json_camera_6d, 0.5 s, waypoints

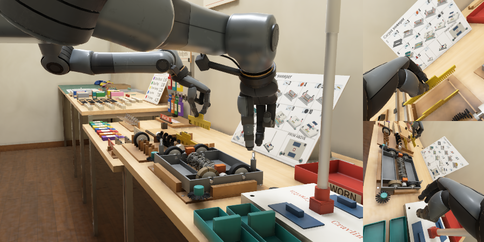R 139 37 735, 0 99 16, 35 -15 92, 26, tips 16 26 123, 25 68 125, 6 68 124, -13 40 66. L 62 -28 1281, 3 99 16, -96 7 -27, 0, tips 17 -37 123, 24 -53 124, 6 -52 125, -14 -43 56. Base. Camera 1130, 0 -99 -16
{"right": {"position": [0.139, 0.037, 0.735], "rotation": [-0.937, -0.051, 0.347, 0.350, -0.147, 0.925], "gripper": 0.026, "thumb": [0.016, 0.026, 0.123], "index": [0.025, 0.068, 0.125], "middle": [0.006, 0.068, 0.124], "ring": [-0.013, 0.040, 0.066]}, "left": {"position": [0.062, -0.028, 1.281], "rotation": [0.279, 0.143, -0.949, -0.960, 0.071, -0.272], "gripper": 0.000, "thumb": [0.017, -0.037, 0.123], "index": [0.024, -0.053, 0.124], "middle": [0.006, -0.052, 0.125], "ring": [-0.014, -0.043, 0.056]}, "base": [0.000, 0.000, 0.000]}

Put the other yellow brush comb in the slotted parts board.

{"right": {"position": [0.139, 0.038, 0.735], "rotation": [-0.937, -0.051, 0.347, 0.350, -0.147, 0.925], "gripper": 0.027, "thumb": [0.016, 0.025, 0.123], "index": [0.026, 0.069, 0.125], "middle": [0.006, 0.069, 0.125], "ring": [-0.013, 0.041, 0.066]}, "left": {"position": [0.059, 0.004, 1.323], "rotation": [0.279, 0.144, -0.950, -0.960, 0.062, -0.272], "gripper": 0.001, "thumb": [0.018, -0.044, 0.121], "index": [0.024, -0.049, 0.123], "middle": [0.006, -0.049, 0.123], "ring": [-0.013, -0.043, 0.056]}, "base": [0.000, 0.000, 0.000]}
